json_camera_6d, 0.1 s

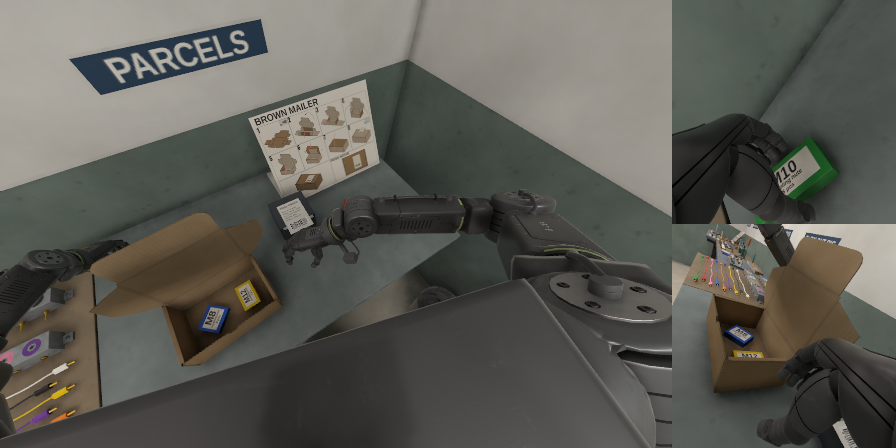R -85 96 562, -23 70 68, -97 -20 -12, 46, tips 13 10 105, 18 68 105, 3 68 105, -10 69 102, -23 70 91. L -643 109 684, 0 52 85, 17 84 -52, 58, tips 13 -3 105, 18 -75 106, 3 -72 105, -10 -71 102, -23 -70 92. Base. Head -16 58. Camera 662, 0 -52 -85
{"right": {"position": [-0.085, 0.096, 0.562], "rotation": [-0.054, 0.688, -0.724, -0.972, -0.202, -0.119], "gripper": 0.046, "thumb": [0.013, 0.010, 0.105], "index": [0.018, 0.068, 0.105], "middle": [0.003, 0.068, 0.105], "ring": [-0.010, 0.069, 0.102], "little": [-0.023, 0.070, 0.091]}, "left": {"position": [-0.643, 0.109, 0.684], "rotation": [0.985, -0.149, 0.090, 0.174, 0.839, -0.515], "gripper": 0.058, "thumb": [0.013, -0.003, 0.105], "index": [0.018, -0.075, 0.106], "middle": [0.003, -0.072, 0.105], "ring": [-0.010, -0.071, 0.102], "little": [-0.023, -0.070, 0.092]}, "base": [0.000, 0.000, 0.000], "head": [-0.273, 1.020]}

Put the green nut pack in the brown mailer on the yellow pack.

{"right": {"position": [-0.085, 0.096, 0.562], "rotation": [-0.054, 0.688, -0.724, -0.972, -0.202, -0.119], "gripper": 0.046, "thumb": [0.013, 0.010, 0.104], "index": [0.018, 0.068, 0.105], "middle": [0.003, 0.068, 0.105], "ring": [-0.010, 0.069, 0.102], "little": [-0.023, 0.071, 0.091]}, "left": {"position": [-0.643, 0.111, 0.687], "rotation": [0.985, -0.148, 0.093, 0.175, 0.839, -0.516], "gripper": 0.051, "thumb": [0.013, -0.005, 0.105], "index": [0.018, -0.071, 0.106], "middle": [0.003, -0.067, 0.105], "ring": [-0.010, -0.066, 0.102], "little": [-0.023, -0.065, 0.092]}, "base": [0.000, 0.000, 0.000], "head": [-0.273, 1.020]}
